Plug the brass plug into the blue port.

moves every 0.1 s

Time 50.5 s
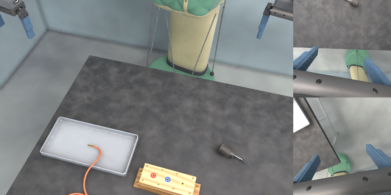C551 R396638426500600500411500546110e363600548 L584624395500600500411500546110e692598453

R500499502 L499498502500500500479
L491502498501498500500
L477507493502495499460
L462513488503491498460
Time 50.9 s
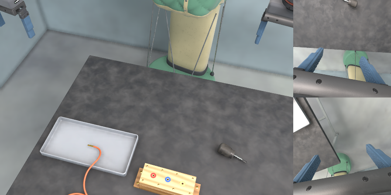C551 R396638427500600500411500546110e363600548 L578626392501600502409500541076e689595450

L453516486504489498461e454467471
R499499501 L449518484505488498500e450468470
L448518485505487499479e447473469
L450518485505487499500e446481469
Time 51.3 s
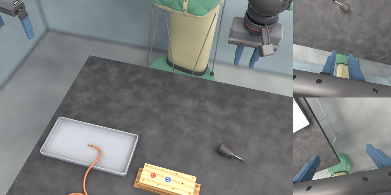C551 R396638426500600500411500546110e363599548 L557634385503599510403500524027e671583439

L450518485505487499500e444485469
L449520485505486500500e442489470
L448520485505485500500e442493471
L447520485506485500500e442502470
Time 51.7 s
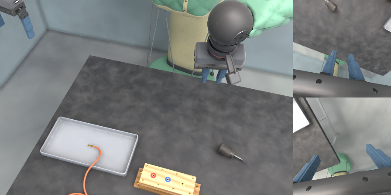C551 R396638426500600500411500546110e363599548 L536643378502598519400501504027e650577429

L448520485506485501500e446516468
L448522485507483501500e447522469
L450522485507483502500e447519473
L449521486507483502500e447517477
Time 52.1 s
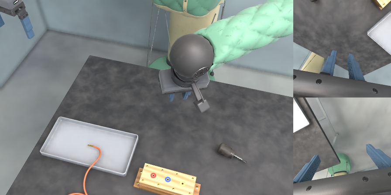C551 R396638426500600500411500546110e363599548 L514653372495596529402501481027e630583418

L450521487507482503500e449518480
L452522488507481503500e452520482
L455522488507481503500e456522484
L458521488507481504500e460524485
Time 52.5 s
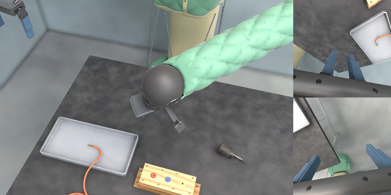C551 R395638427500600500411500546110e363599549 L496661367485592535409501459027e613588412

L460521489506481505500e465525487
L463519490506481506500e470525489
L466519492506481506500
L469518493505482506500
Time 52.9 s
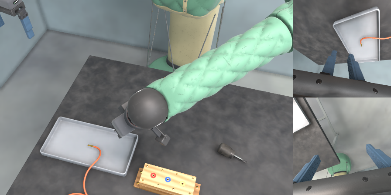C551 R395638427500600500411500546110e363599549 L477672362467586538425501434027e603596408

L472517493505481506500
L475517494505481507500
L478517495505481507500
L482516496504482507500
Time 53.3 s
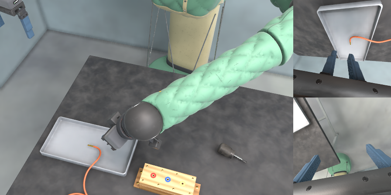C551 R395638427500600500411500546110e363599549 L467680360451580533445501416027e600603406

L485514497503482507500e497517496
L489512499502485507500e499514497
L492511500501489505500
L495509501501493503500
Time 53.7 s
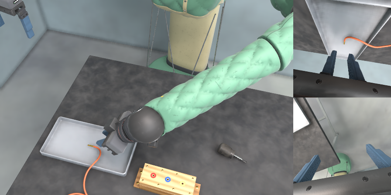C551 R396638427500600500411500546110e363599549 L461686359439575525462500407027e602607405

L498504500
hold
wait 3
L501498501
L502497502
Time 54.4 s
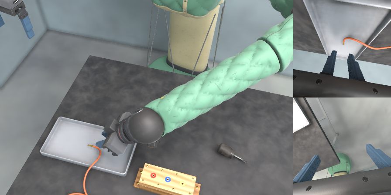C551 R396638427500600500411500546110e363599549 L461686359438575525463500407027e602607405

hold
L502497501
hold
hold
L492511503500501501500
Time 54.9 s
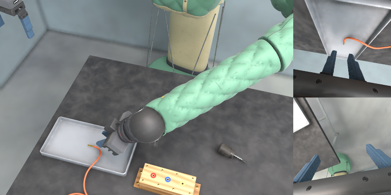C551 R396638427500600500411500546110e363599549 L462686359438575525463500407027e603607405

L484523505500502501500
L482532506500502500500
L485529505500502500500e472525495
R501498501 L492520505
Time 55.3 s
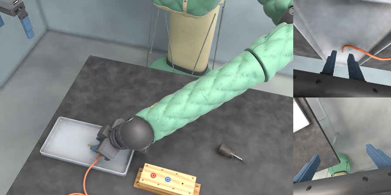C551 R395638426500600500411500546110e363599548 L455696361439574526461500408027e595615404

L498509503
L501501501
hold
hold
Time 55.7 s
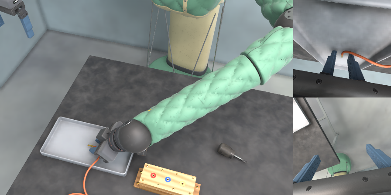C551 R395638427500600500411500546110e363599549 L454700361439574527460500408027e594616403

L501499501500500500473
hold
hold
hold
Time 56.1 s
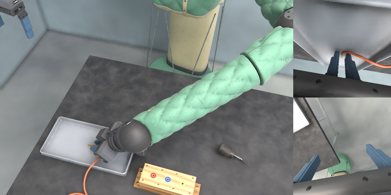C551 R395638427500600500411500546110e363599549 L454701361439574527460500408015e594616403

hold
hold
L501497500
L501493500
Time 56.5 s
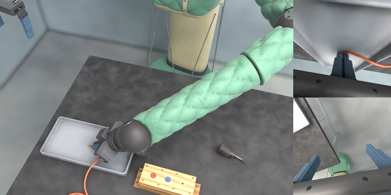C551 R395638427500600500411500546110e363599549 L454700361439574527460500408002e594616403

L501486501
L501478501
L501475501
L501482501
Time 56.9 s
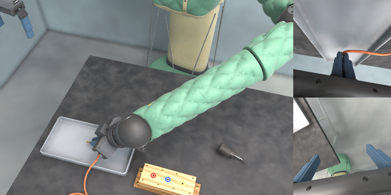C551 R395638427500600500411500546110e363599549 L454693361439574527460500408002e595612404

hold
hold
hold
hold
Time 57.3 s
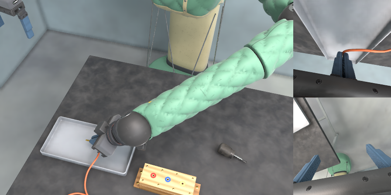C551 R395638427500600500411500546110e363599549 L454692361439574527460500408002e596612404

hold
L506490498498501495500
L510482495496501490500e480477505
L515474492494501485500
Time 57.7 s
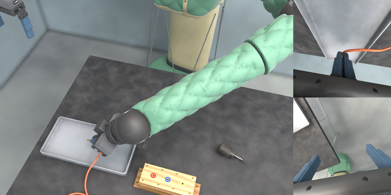C551 R395638426500600500411500546110e363599549 L456689360444579525459500409002e594606405

L520475491493502482500
L524476488493502481500e480480507
L527480486493502481500e482490504
L531484483493502481500e485497502
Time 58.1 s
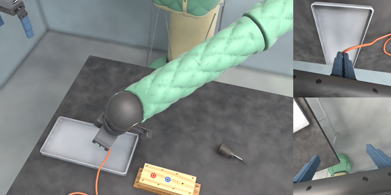C551 R395638427500600500411500546110e363599549 L463680356463591519458502409002e589593409

L533486483492502481500e488502500
L534488483492502481500e488505499
L534490483493502481500e485502501
L534492483493502482500e484505499
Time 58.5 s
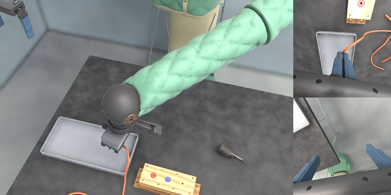C551 R395638427500600500411500546110e363599549 L478675348492599508456504410002e588590410

L535495482492502481500e484508498
L535498482492501481500e486514496
L535500482492502481500e484513496
L534503483492502481500e486518495
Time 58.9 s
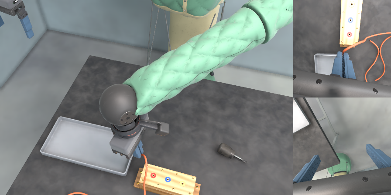C551 R395638427500600500411500546110e363599549 L490674341515599498455505411002e587591410

L531503485492502482500e483516495
L529506486492502481500
L527505487492502481500e477513497
L522507489492502482500e479519496
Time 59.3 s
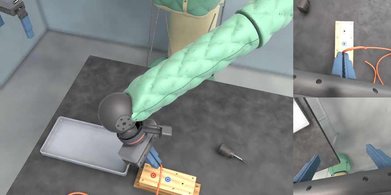C551 R395638427500600500411500546110e363599549 L503676334543589486454508411002e584593409

L518507491493501485500e479519496
L514507494495501488500
L511505495496501492500
L507503498
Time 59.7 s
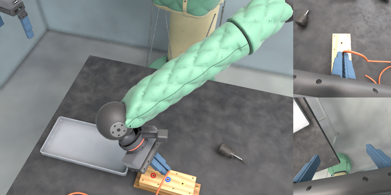C551 R395638427500600500411500546110e363599549 L509679330557579478454509411002e580595409

hold
L502499501500500500500
hold
hold
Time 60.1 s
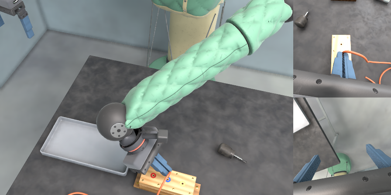C551 R395638427500600500411500546110e363599549 L509680330558578478454509412002e580595409

hold
L502499500
hold
hold
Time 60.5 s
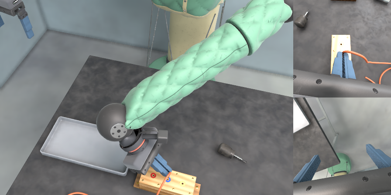C551 R395638427500600500411500546110e363599549 L510680330558578478454509412002e580596409

L502499501
hold
hold
hold
L500501501500500498500
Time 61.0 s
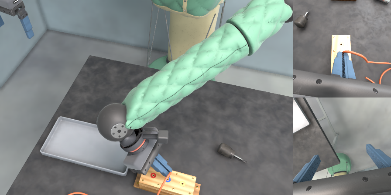C551 R395638427500600500411500546110e363599549 L510680330558578478454509412002e580596409

L500504502500500496500
L499505502500500495500
L500504501500500495500
hold
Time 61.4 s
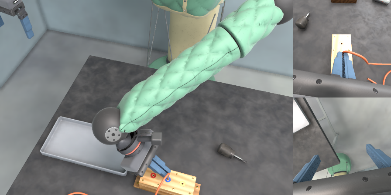C551 R395638427500600500411500546110e363599549 L509683331564574478455512412002e576597409

L501501502
L502499501
R502498501
hold
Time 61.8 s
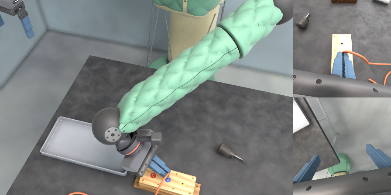C551 R395638427500600500411500546110e363599549 L509683331564574478455512412002e575597409

hold
L502501501
L502503501
L502504501
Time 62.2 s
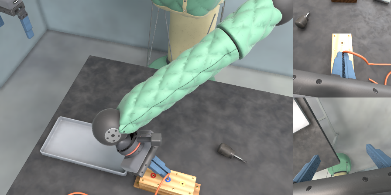C551 R395638427500600500411500546110e363599549 L509684331564574478455512412002e575598409

L502503501
L501503500
L501503500
hold
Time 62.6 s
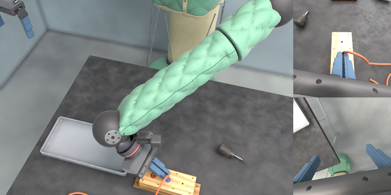C551 R395638427500600500411500546110e363599549 L509686331564574478455512412002e575599408

hold
hold
L502502501
L501505501
L501508500
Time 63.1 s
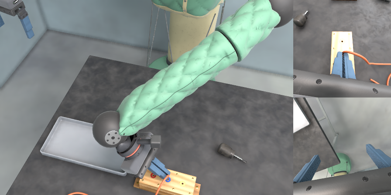C551 R395638427500600500411500546110e363599549 L509686331564574478455512412002e575600408

L501510500
L502511501
L502511501
L503508500
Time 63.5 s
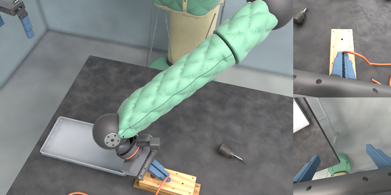C551 R395638427500600500411500546110e363599548 L509689331564573477455512411002e574601408

hold
L503509500
L502508501
L502503501
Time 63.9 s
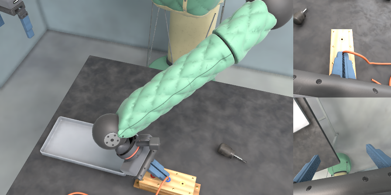C551 R395638427500600500411500546110e363599548 L509689331564573477455512411002e573602408

L503498501
L503495501
L502493501
L502494501
